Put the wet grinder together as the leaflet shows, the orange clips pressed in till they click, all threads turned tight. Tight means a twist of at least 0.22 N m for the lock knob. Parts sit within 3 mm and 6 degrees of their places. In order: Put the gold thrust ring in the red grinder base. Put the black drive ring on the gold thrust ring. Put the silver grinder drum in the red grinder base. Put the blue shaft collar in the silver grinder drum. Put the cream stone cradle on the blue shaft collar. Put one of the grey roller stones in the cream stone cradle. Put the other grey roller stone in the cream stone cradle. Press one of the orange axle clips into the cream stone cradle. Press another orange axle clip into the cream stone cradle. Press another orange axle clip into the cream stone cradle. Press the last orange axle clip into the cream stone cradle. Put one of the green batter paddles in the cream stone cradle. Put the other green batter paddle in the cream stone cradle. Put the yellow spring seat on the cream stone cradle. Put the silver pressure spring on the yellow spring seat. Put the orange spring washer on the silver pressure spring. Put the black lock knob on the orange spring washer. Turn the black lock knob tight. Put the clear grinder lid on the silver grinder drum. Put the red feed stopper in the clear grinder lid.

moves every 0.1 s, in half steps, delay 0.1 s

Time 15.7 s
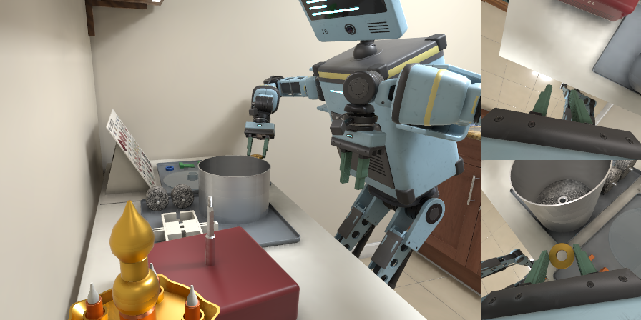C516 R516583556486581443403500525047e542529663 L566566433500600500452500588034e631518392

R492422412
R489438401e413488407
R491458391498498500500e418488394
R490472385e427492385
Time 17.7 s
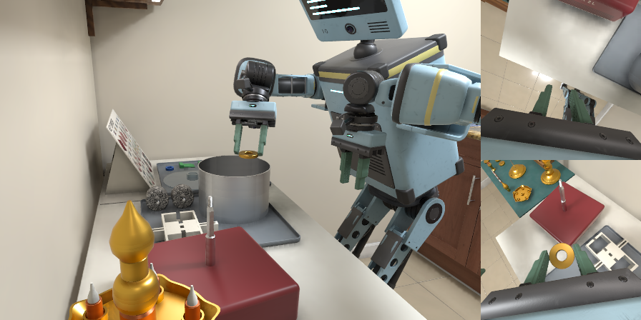C516 R505553449488581443402500520047e515520556 L566566433500600500452500588034e631517392

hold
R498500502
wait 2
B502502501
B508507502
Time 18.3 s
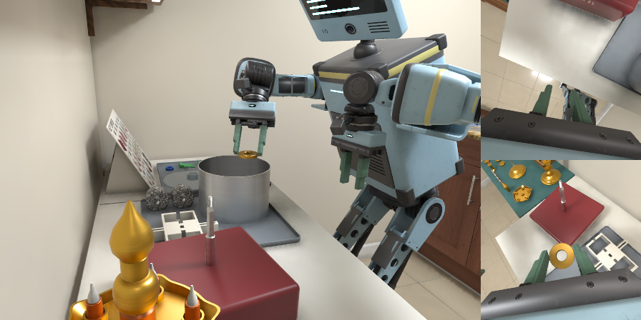C516 R505553449488581443402500520047e515520556 L566566433500600500452500588034e631517392

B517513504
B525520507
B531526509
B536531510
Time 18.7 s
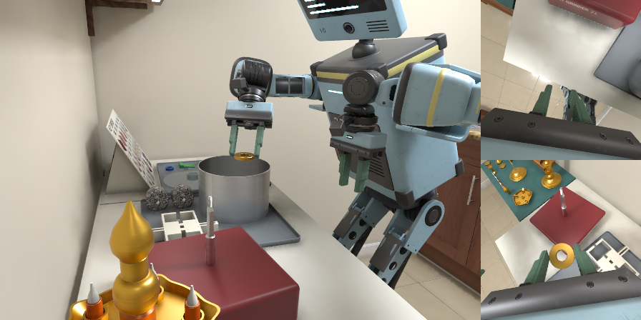C516 R501553438489581442402500519047e508520543 L562566423500600500451500587034e627517381

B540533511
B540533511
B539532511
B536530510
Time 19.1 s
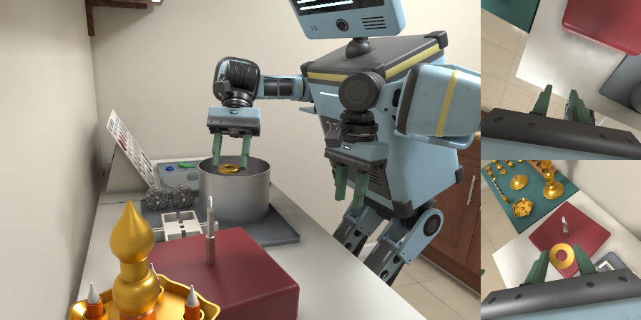C516 R493553417491581442401500516047e499520525 L555567404500600500448500586034e622517366

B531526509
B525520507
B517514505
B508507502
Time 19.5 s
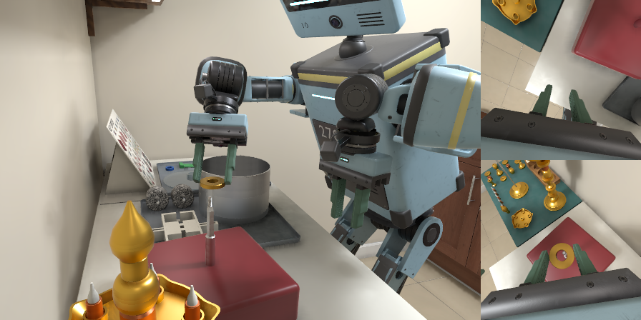C516 R487553396492581442401500513047e488520504 L548567385500600501446499584034e616517349

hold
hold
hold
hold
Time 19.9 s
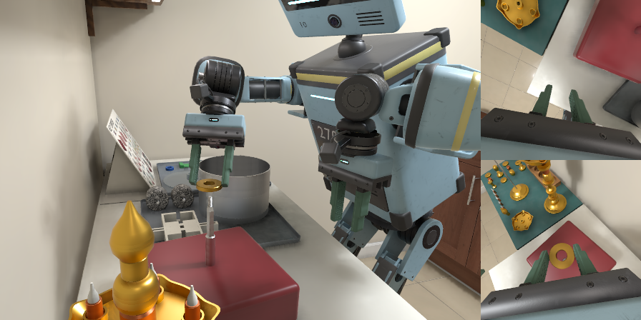C516 R487553396492581442401500513047e488520503 L548566385500600500446500584034e616517348

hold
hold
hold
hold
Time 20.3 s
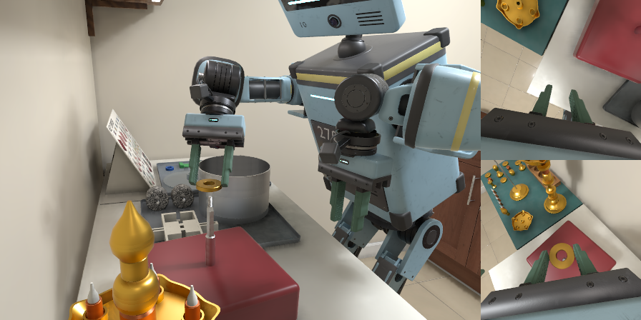C516 R486553395492581442401500513047e488520503 L548567384500600500446500584034e616517348

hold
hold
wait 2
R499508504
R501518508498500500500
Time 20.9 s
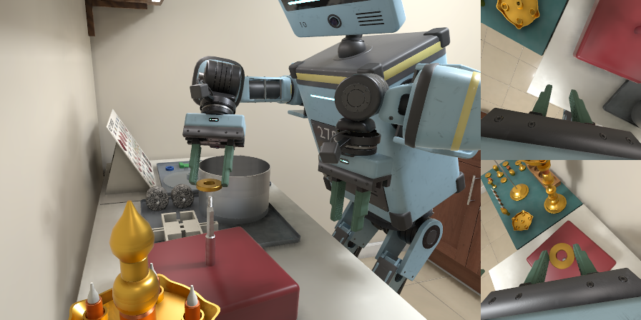C516 R486553395492581442401500513047e488520503 L548566384500600500446500584034e616517348

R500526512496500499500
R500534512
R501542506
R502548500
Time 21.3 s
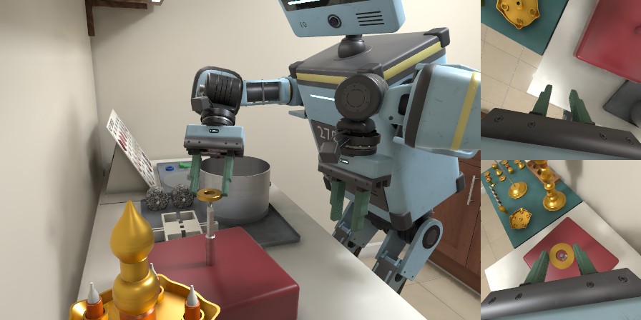C516 R486560398492580440401500513047e486524506 L548566384500600500446500584034e616517348

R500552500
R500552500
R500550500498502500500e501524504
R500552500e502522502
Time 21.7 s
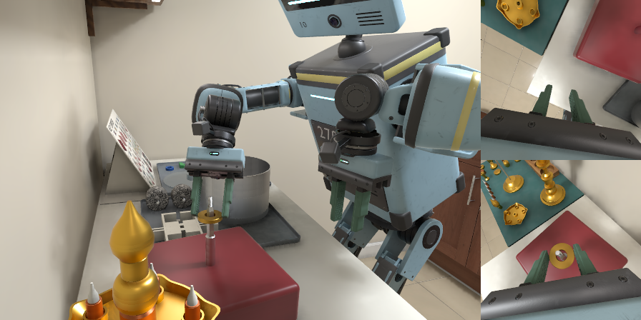C516 R486573398492580440401500513047e487531507 L548566384500600500446500584034e616517348

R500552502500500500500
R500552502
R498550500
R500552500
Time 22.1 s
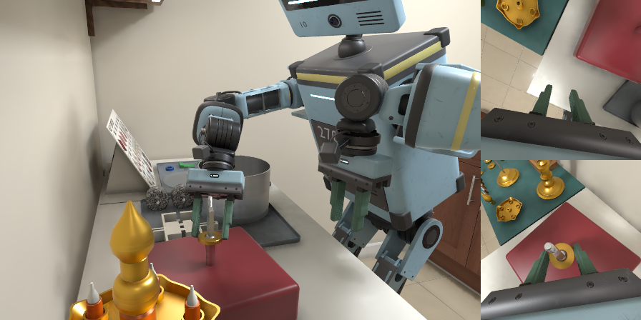C516 R486584398492580440401501513047e488537507 L548566384500600500446500584034e616517348

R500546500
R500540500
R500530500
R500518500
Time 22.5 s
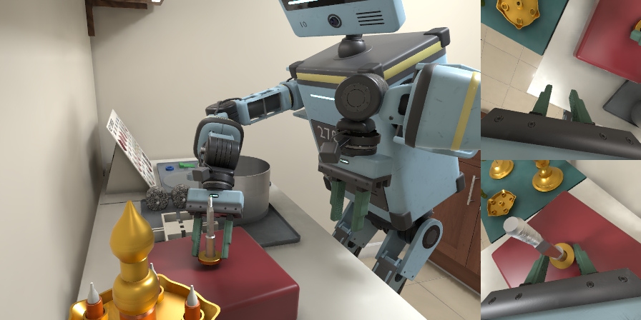C516 R486594398492580440401501513047e489543507 L548566384500600500446500584034e616517348

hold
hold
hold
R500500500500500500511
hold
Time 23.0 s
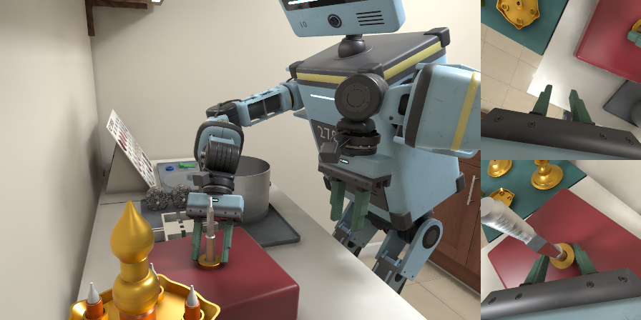C516 R486594398492580440401500513047e489543507 L548566384500600500446500584034e616517348

hold
hold
R501498506
R501492516
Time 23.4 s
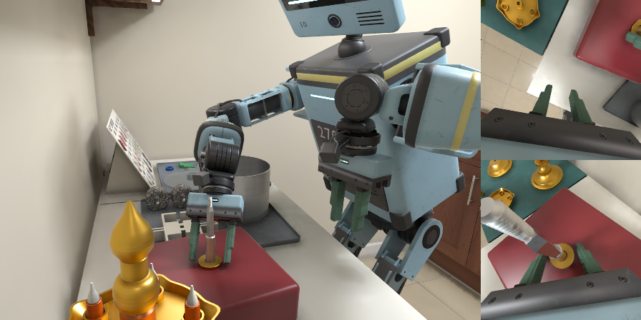C516 R486594398492580440401500513058e489543507 L548566384500600500446500584034e616517348

R503484533e479486531
R504474551
R497468570500504500500
R480470588500508498500
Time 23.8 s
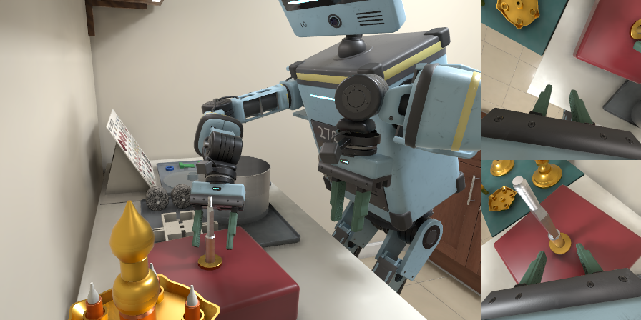C516 R487590407492580440401500514058e485541514 L548566384500600500446499584034e616517348

R464474600500512498513e467482594
R455474608502516500500
R452474612502518500500
R450476614500518498500
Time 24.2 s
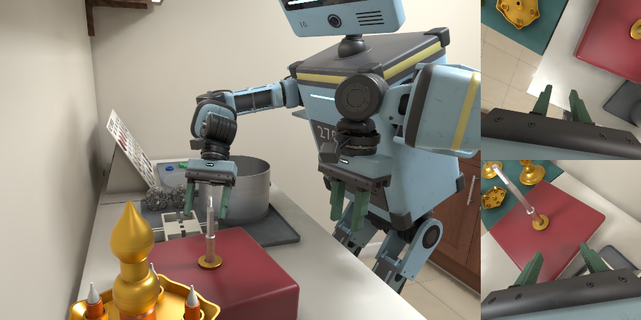C516 R479584429485580442403500524071e478537534 L548566384500600500446499584034e616517348

R450476614500518498500e495480611
R452478614502518498500e503476608
R460476615502518500500e513480609
R471478619500518500500e523482613
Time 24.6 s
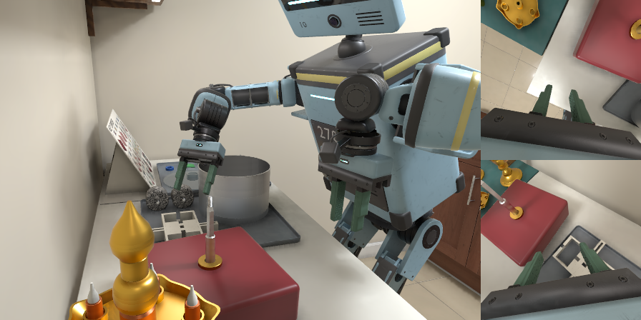C516 R469578454478580444407500538071e477534559 L548566384500600500446499584034e616517348

R483482621500518498500
R495484623502516498500
R501486624502516500500
R505490624500516500500
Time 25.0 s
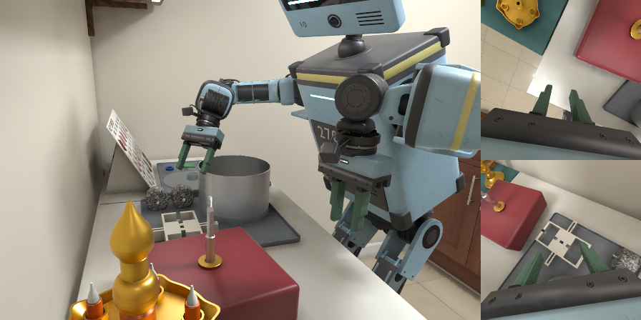C516 R467574482471580448413500549071e484530584 L548566384500600500446499584034e616517348

R505494624500516498500
R505496624500516498500
R507498623502514500500
R511500623502514500500
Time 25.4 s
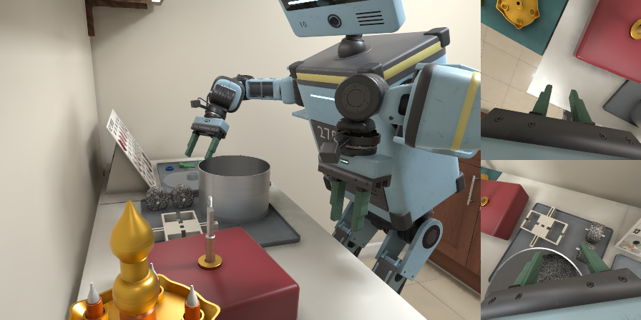C516 R468572513464580453420500561071e508526613 L548566384500600500446499584034e616517348

R515500622500516500500
R523502621500514500500e631474567
R532506618500512500500
R536514617500512500500
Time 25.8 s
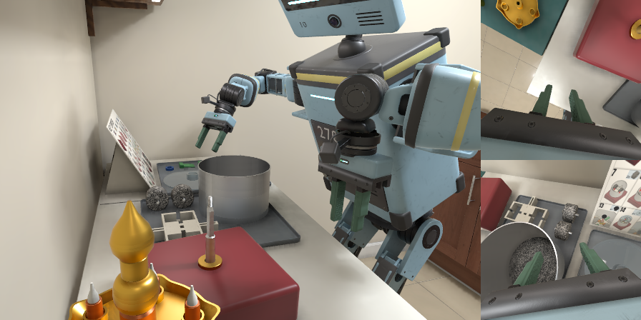C516 R473573536460580456426500568071e529521625 L548567384500600500446499584034e616517348

R536526615500514500500
R537538611500514500500e628470508
R537546609502512500500e612474497
R535550609502512500500e595474491
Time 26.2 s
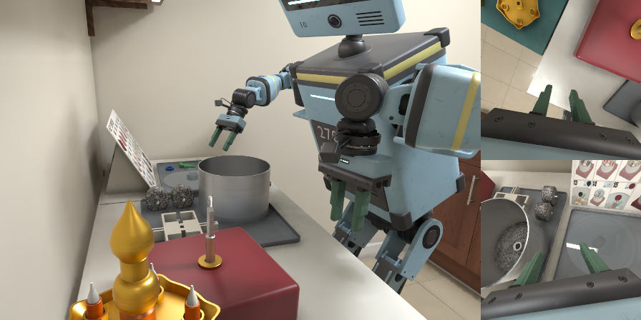C516 R482579561456580460433500574071e560514631 L548566384500600500446499584034e616517348

R535554609500512500500e579476486
R535554609500510498500e567484486
R536552607502510498500e561504485
R536552605504510501500
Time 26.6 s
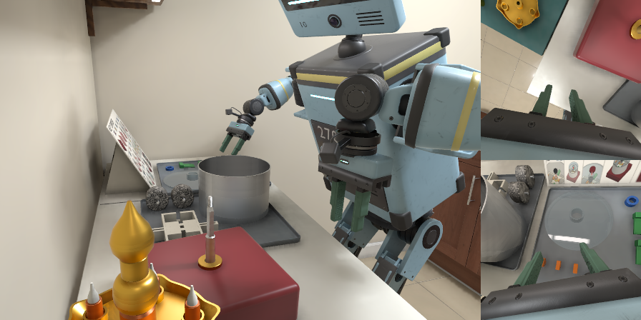C516 R491591585454581464439501580071e578510628 L548566384500600500446499584034e616517348

R533548596502510500500
R530540582502508500500
R521530560502506500500
R512518538e513512496
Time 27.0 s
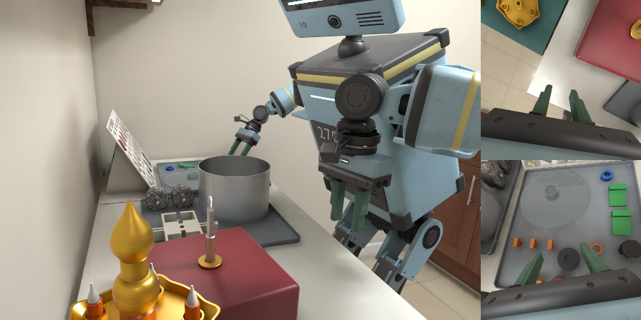C516 R498600604451581467445500584071e590516625 L548566384500600500446500584034e616518348

R507510519e502500500
R503504507
hold
R500500500500502500500
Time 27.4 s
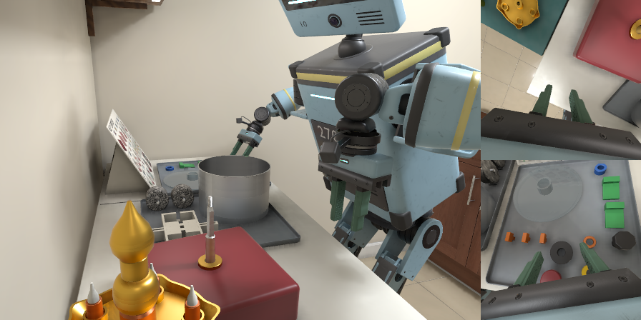C516 R499602608450581468446500584071e592517624 L548566384500600500446500584034e616517348

hold
hold
hold
R496508497
R495516493
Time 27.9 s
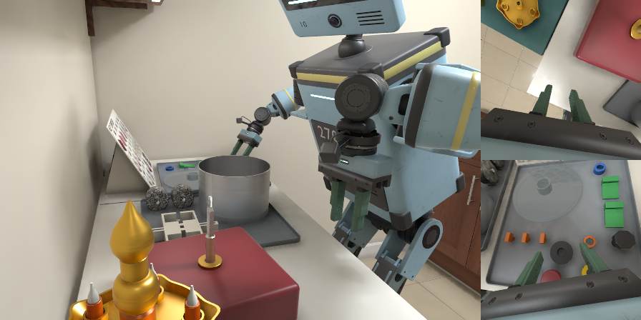C516 R499602608450581468446500584071e591517624 L548566384500600500446500584034e616517348

R492530489
R492542487
R493542491
R496536497
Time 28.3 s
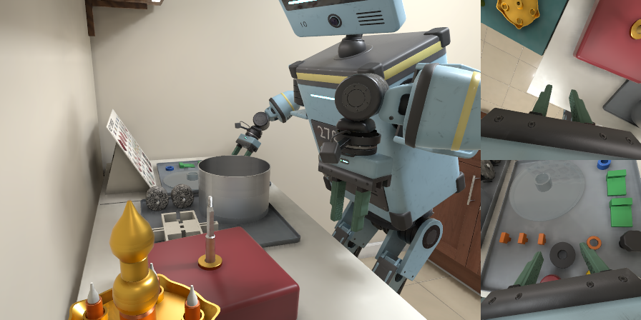C516 R498609606450581468446500584071e587519626 L548566384500600500446500584034e616517348

R500528500
R500518500
R500510500
hold
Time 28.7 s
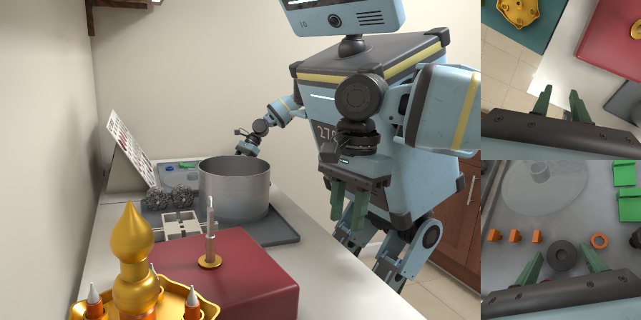C516 R497615605450581468446500584071e584523627 L548566384500600500446500584034e616517348

hold
R500500500500500498495
hold
R500500500500500500495
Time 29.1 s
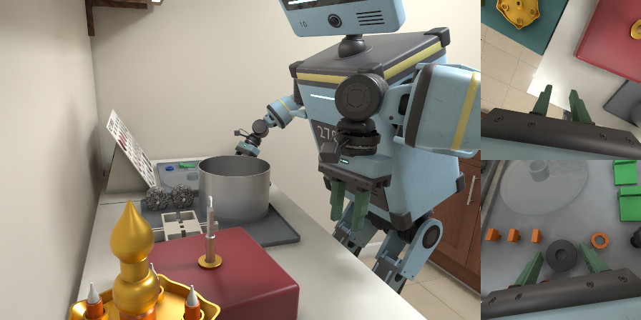C516 R497616605451581468446500584066e584522627 L548566384500600500446500584034e616517348

hold
R500500500500500500495
hold
R500500500500500500495
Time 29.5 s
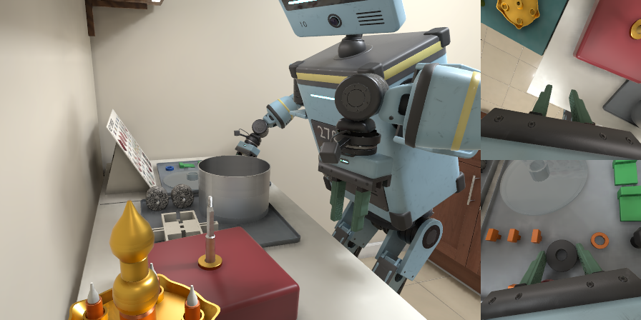C516 R497616605451581468446500584058e584523627 L548566384500600500446500584034e616517348

hold
R500500500500500500495
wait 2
R500490500
R500476498
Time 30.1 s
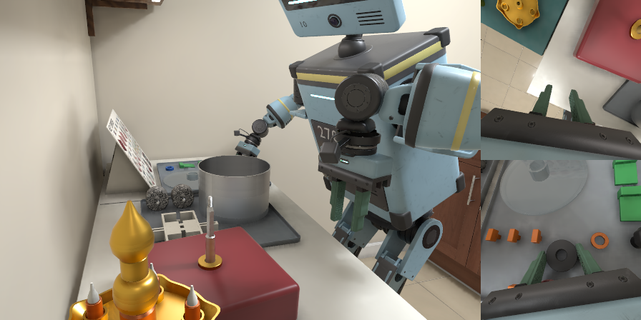C516 R497615605451581468446500584057e584522627 L548566384500600500446500584034e616517348

R494458489500498500500
R484442473500496500500
R470436449500492500500
R457434426500488500500e454460507
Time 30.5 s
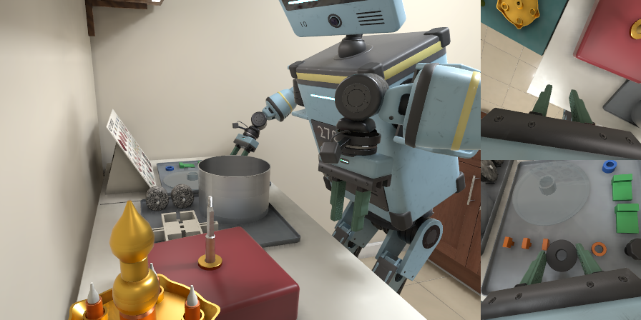C516 R495605601451581468445500583057e584516627 L548566384500600500446500584034e616517348

R449434413498488500500e446472508
R450436409498488500500e446482510
R454436406498486502500
R456440404498486502500
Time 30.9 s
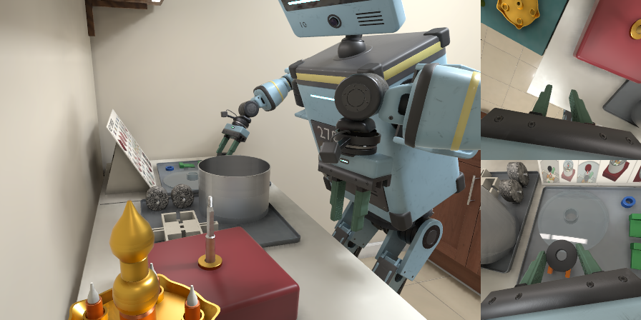C516 R483589580455581463436500577057e569509629 L548566384500600500446500584034e616517348

R459444400500488500500
R461446399500488500500e419524501
R462446397500488500500e411532498
R464446397498488500500e402532491
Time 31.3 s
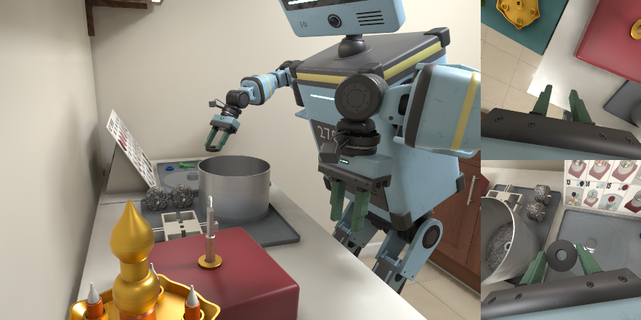C516 R473577558459581459429500571057e551513630 L548566384500600500446500584034e616517348

R466454393498488500500e393532483
R469460390500488500500
R473470386500488500500
R476476385500488500500
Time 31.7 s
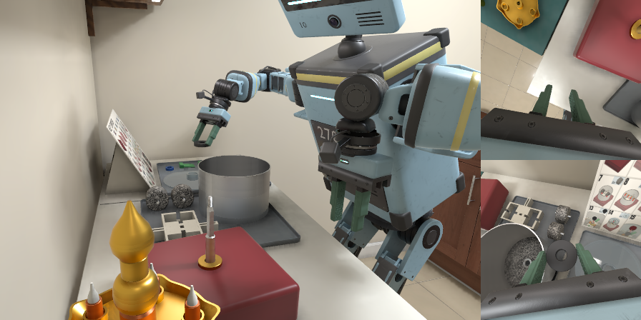C516 R467568537462581456424500565057e533519627 L548566384500600500446500584034e616517348

R480482381500488500500
R486484380500488500500
R493484379500490502500e398520413
R499486380500490502500e408510404
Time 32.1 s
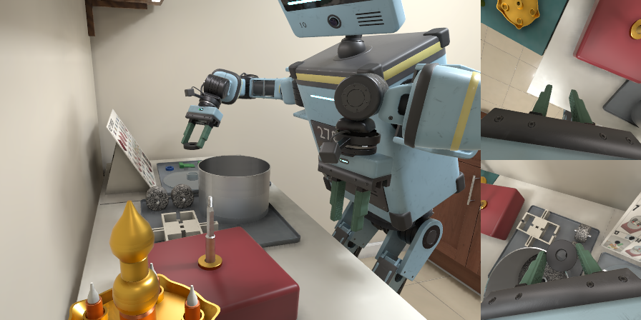C516 R462565511466581453419500558057e506526612 L548566384500600500446500584034e616517348

R503486379500488500500e417508400
R507486380500488500500e426508391
R509484380500488500500e438504393
R511486380500488500500e448500391
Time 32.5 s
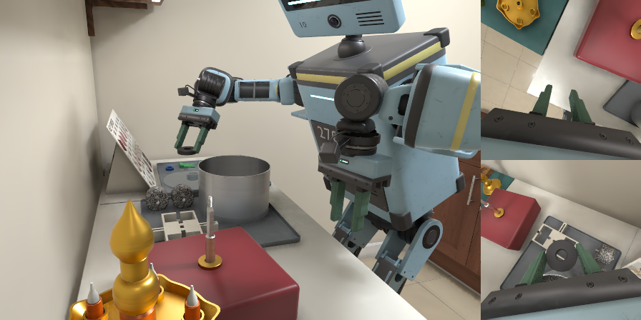C516 R463561480471581450413500550057e484528584 L548566384500600500446500584034e616517348

R511486380500490500500e457498386
R515486381498490502500e467496386
R521486382498490502500e477494387
R529486383500488500500e488492387
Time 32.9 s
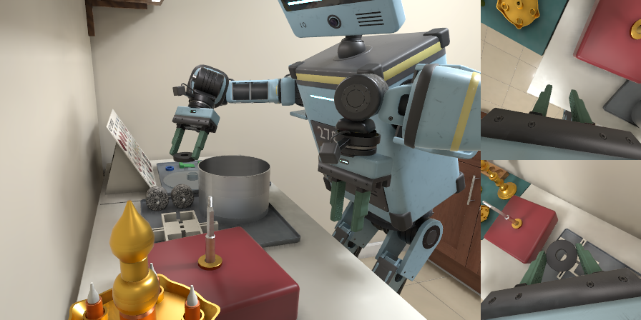C516 R465558457474581447410500544057e477528565 L548567384500600500446500584034e616518348

R536488386500488500500e495490388
R542488387498490502500e503490391
R546490388498490500500e511492390
R546488388500488500500e521488392
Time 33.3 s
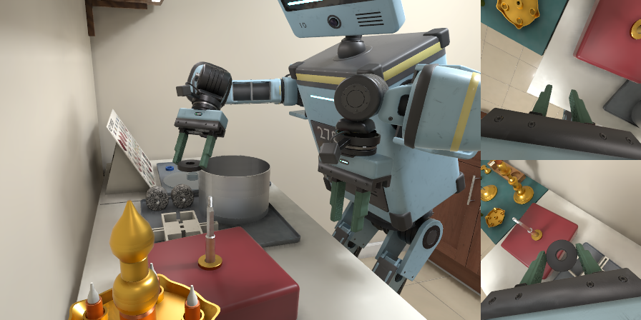C516 R473556431479581445407500536057e476526539 L548567384500600500446500584034e616518348

R545490392500488502500e529488395
R543490395498490502500e534490402
R536492411498492500500e534492414
R530492428500494500500
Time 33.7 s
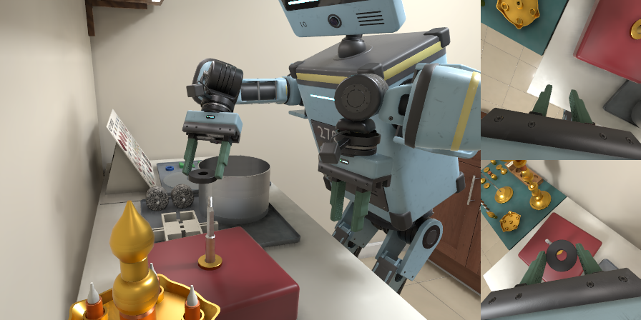C516 R483554407484581444404500528057e482523516 L548567384500600500446500584034e616517348

R520494452500496500500
R513496472
R504498488498498500500
hold
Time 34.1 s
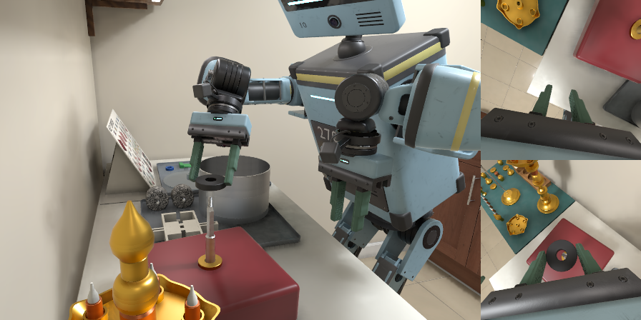C516 R487553398485581444403500526057e487522504 L548566384500600500446500584034e616518348

hold
hold
hold
R500510500
R500518502498500502500
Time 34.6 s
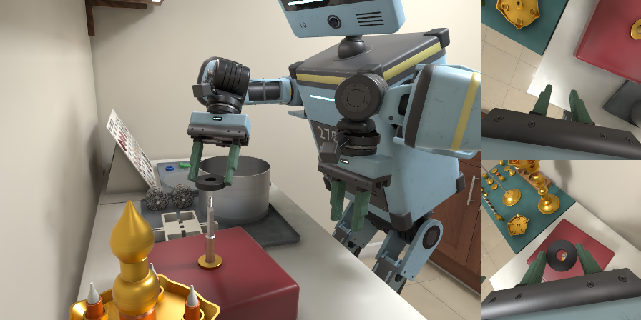C516 R487553398486581443403501525057e487522504 L548566384500600500446500584034e616518348

R500528502
R500534502498500500500
R500542502
R500546502
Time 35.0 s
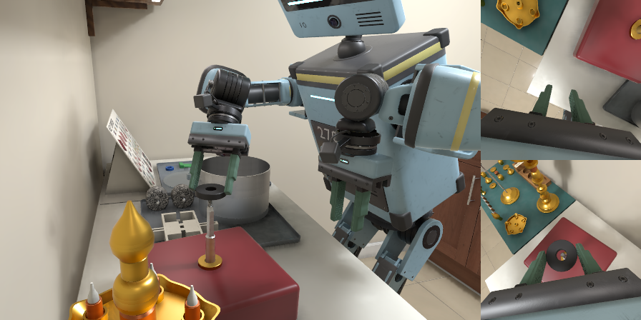C516 R487559398485580442403500525057e487526505 L548566384500600500446500584034e616518348

R500548500e501520504
R500550500
R500550500
R500552502
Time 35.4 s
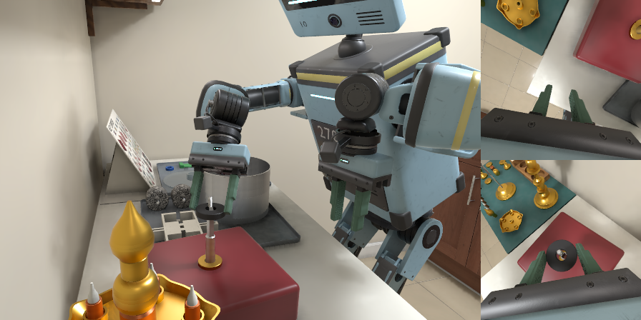C516 R486569398485580442403500525057e487531506 L548566384499600500446500584034e616517348

R500548500
R500548500
R500548500
R502552502
